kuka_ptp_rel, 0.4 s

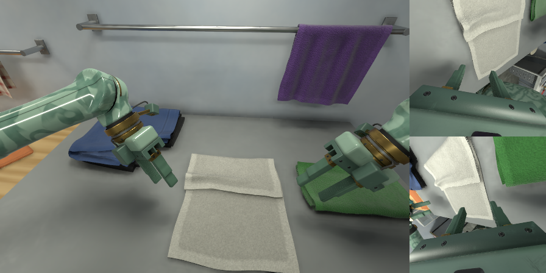R joints 111 64 -96 113 -85 76 28, 479 -198 927, 0 55 -84, -11 -83 -55, 55. L joints 90 46 -70 106 139 -100 58, 478 124 923, -18 -48 -86, -48 -72 50, 55. Torso joints 211. Base. Head 5 38. Camera 210 8 1257, 79 7 -62, 9 -100 0

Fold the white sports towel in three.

R: PTP_REL {A1 1.46, A2 0.04, A3 -0.95, A4 8.25, A5 -9.52, A6 -2.06, A7 26.90}
L: PTP_REL {A1 1.29, A2 -2.28, A3 -1.58, A4 4.04, A5 -2.16, A6 -3.63, A7 -2.26}
